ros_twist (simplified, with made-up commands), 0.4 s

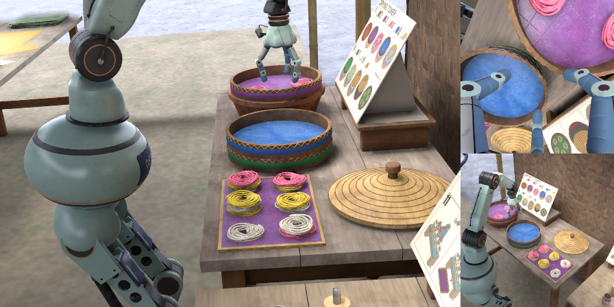R 462 204 186, 1 0 -100, 99 17 1, 88, tips 0 -52 147, 45 26 147, -45 26 147. Base. Camera 387 -1579 690, -5 92 -38, 100 2 -8

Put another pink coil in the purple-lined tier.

twist: {linear: {x: -0.089, y: -0.229, z: -0.008}, angular: {x: 0.00, y: 0.00, z: 0.20}}
gripper: {position: 0.089}
thumb: {thumb_x: 0.000, thumb_y: 0.000, thumb_z: 0.000}
index: {index_x: 0.000, index_y: 0.000, index_z: 0.000}
middle: {middle_x: 0.000, middle_y: 0.000, middle_z: 0.000}
cmd_vel: {linear: {x: 0.000, y: 0.000}, angular: {z: 0.000}}
